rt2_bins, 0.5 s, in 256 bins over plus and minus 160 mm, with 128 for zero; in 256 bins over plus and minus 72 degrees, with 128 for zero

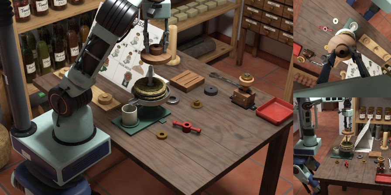R 410 -26 304, 2 0 -100, -71 71 -1, 49. Base. Camera -675 -991 1059, 61 57 -56, 68 -73 0

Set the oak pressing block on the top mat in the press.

0 120 139 109 128 128 128 187 128 128 128
